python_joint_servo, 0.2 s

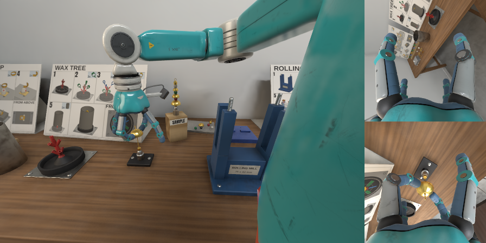R joints 60 57 -63 112 -102 88 134, 419 -240 95, 0 1 -100, -34 94 1, 28, tips 0 -21 111, 76 0 122, 0 21 111, -76 0 122. L joints 20 86 0 144 -99 51 -92, 387 241 323, 62 -54 -57, -78 -49 -38, 126, tips 0 73 123, 73 0 123, 0 -73 123, -73 0 123. Torso joints 443. Base. Head -53 26. Camera 132 -73 287, 55 -71 -44, -79 -61 0
right.servo_j([1.043, 1.003, -1.092, 1.946, -1.788, 1.531, 2.342])
right.gripper.move(0.028)
right.move_thumb(0.000, -0.021, 0.111)
right.move_index(0.076, 0.000, 0.122)
right.move_middle(0.000, 0.021, 0.111)
right.move_ring(-0.076, 0.000, 0.122)
left.servo_j([0.348, 1.508, 0.006, 2.509, -1.720, 0.897, -1.598])
left.gripper.move(0.126)
left.move_thumb(0.000, 0.073, 0.123)
left.move_index(0.073, 0.000, 0.123)
left.move_middle(0.000, -0.073, 0.123)
left.move_ring(-0.073, 0.000, 0.123)
torso.move(0.443)
base.move(0.000, 0.000, 0.000)
head.move(-0.918, 0.455)

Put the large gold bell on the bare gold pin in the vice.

right.servo_j([1.032, 0.998, -1.098, 1.943, -1.800, 1.523, 2.342])
right.gripper.move(0.014)
right.move_thumb(0.000, -0.016, 0.108)
right.move_middle(0.000, 0.013, 0.106)
left.servo_j([0.349, 1.508, 0.005, 2.509, -1.720, 0.898, -1.597])
